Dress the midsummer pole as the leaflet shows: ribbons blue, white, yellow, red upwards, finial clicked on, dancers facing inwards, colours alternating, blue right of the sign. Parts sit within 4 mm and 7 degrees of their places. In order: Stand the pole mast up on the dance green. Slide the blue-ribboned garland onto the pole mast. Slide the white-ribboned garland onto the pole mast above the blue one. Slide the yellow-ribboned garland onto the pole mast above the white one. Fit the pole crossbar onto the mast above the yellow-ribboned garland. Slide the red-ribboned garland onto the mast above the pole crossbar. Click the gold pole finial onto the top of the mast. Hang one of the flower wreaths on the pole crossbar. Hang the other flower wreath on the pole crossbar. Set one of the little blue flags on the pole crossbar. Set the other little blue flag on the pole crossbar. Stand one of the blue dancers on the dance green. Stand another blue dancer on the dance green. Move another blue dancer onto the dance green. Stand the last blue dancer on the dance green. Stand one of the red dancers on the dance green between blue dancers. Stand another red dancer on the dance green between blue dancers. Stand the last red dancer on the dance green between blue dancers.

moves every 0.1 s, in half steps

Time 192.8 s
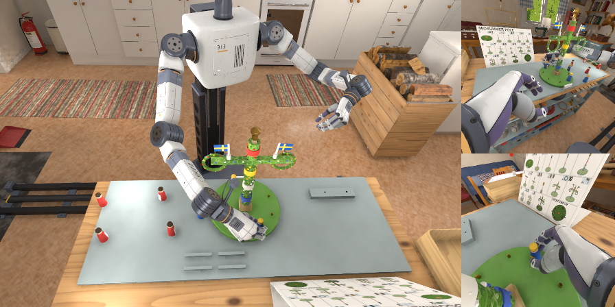C546 R532705362554575539560499420024t515527625i524566625m506567626r489542557l478541551e447667431 L597668458428570497509513599036t515479625i524427625m506428625r490460566l478461559e617667557

R498498498t500493500i500507500m500507500r500499504
R489484491l501498505
R475468482l500499503
R458464477498500500500r500500502
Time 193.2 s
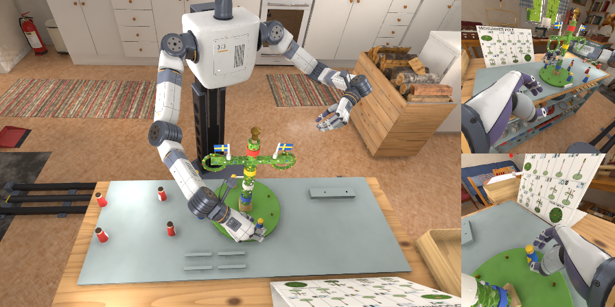C546 R528700359554575539560499420036t515521625i524572625m506573626r490541561l478540555e445666430 L597668458428570497509513599036t515479625i524427625m506428625r490460566l478461559e617667557

R443468478i500501500m500501500r500500502l500500502
R419476482500500502500
R399480489r500500502
R383488508500498502500r500500502l501500502
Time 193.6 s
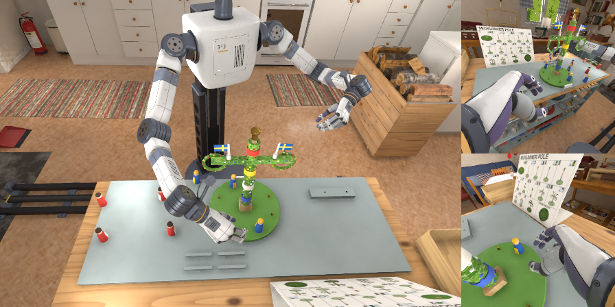C546 R510696356553576538560499420038t515521625i524573625m506573626r490541563l478539557e436664430 L597668458428570497509513599036t515479625i524427625m506428625r490460566l478461559e617667557

R376492527500498502500r500500502e396504531
R377496541500498502500e389502542
R382496546500500502500r500499501l500500501
R402498547500498502500
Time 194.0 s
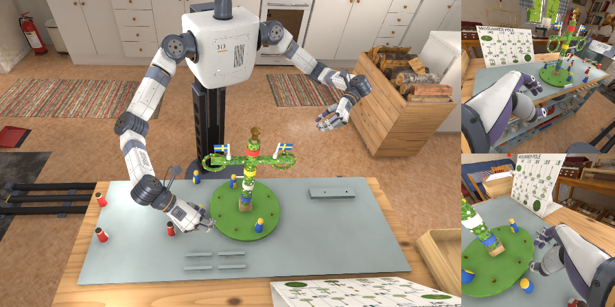C546 R484695365552577538560499420038t515521625i524573625m506573626r490541565l478539559e413664438 L597667458428570497509513599036t515479625i524427625m506428625r490460566l478461559e617667557

R423498545r500499501
R453500539502498502500
R480504533502498504500
R500518524
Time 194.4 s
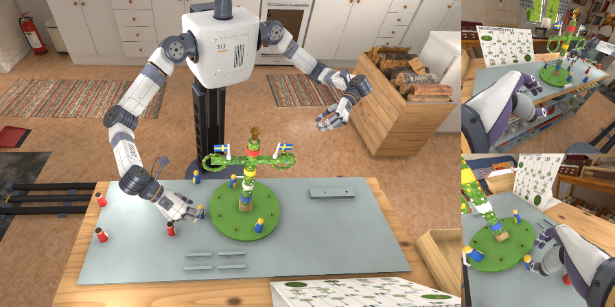C546 R476695373550578538561500421038t515521625i524573625m506573626r490540566l478539559e401663446 L597668458428570497509513599036t515479625i524427625m506428625r490460566l478461559e617667557

R509530515
R508524507
hold
hold
hold
